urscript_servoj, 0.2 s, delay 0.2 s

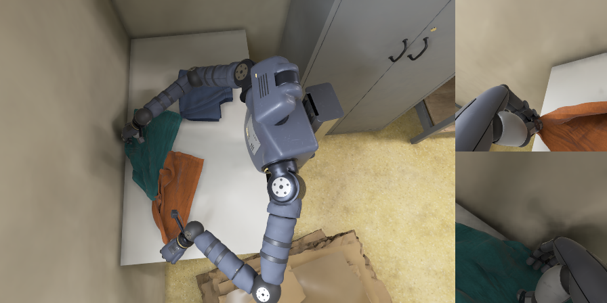R joints 45 36 -48 86 31 -68 46, 643 -236 836, 0 5 -100, 99 -13 0, 42, tips 15 18 125, 21 75 126, 4 75 126, -13 76 121, -27 78 109. L joints 59 63 -80 116 22 -74 92, 545 315 879, 18 3 -98, -88 -43 -18, 0, tips 23 -44 123, 23 -56 127, 6 -43 121, -12 -47 122, -28 -49 109. Torso joints 690. Base. Camera 280 345 2025, -6 -33 -94, -97 23 -2
servoj([0.7834, 0.6354, -0.8421, 1.5069, 0.5391, -1.1880, 0.8016]) # right
rq_move(144) # right
set_thumb([0.015, 0.018, 0.125]) # right
set_index([0.021, 0.075, 0.126]) # right
set_middle([0.004, 0.075, 0.126]) # right
set_ring([-0.013, 0.076, 0.121]) # right
set_little([-0.027, 0.078, 0.109]) # right
servoj([1.0332, 1.1049, -1.3903, 2.0310, 0.3824, -1.2855, 1.6011]) # left
rq_move(255) # left
set_thumb([0.023, -0.044, 0.123]) # left
set_index([0.023, -0.056, 0.127]) # left
set_middle([0.006, -0.043, 0.121]) # left
set_ring([-0.012, -0.047, 0.122]) # left
set_little([-0.028, -0.049, 0.109]) # left
set_torso([0.690])
set_base([0.000, 0.000, 0.0000])

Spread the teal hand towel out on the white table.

servoj([0.7533, 0.6237, -0.8483, 1.4740, 0.5125, -1.1392, 0.8058]) # right
set_thumb([0.014, 0.018, 0.125]) # right
set_little([-0.027, 0.078, 0.110]) # right
servoj([1.0333, 1.1043, -1.3903, 2.0301, 0.3826, -1.2860, 1.6017]) # left
set_thumb([0.022, -0.080, 0.100]) # left
set_index([0.018, -0.024, 0.112]) # left
set_middle([0.005, -0.039, 0.119]) # left
set_little([-0.028, -0.050, 0.109]) # left
set_base([0.000, 0.000, -0.0002])
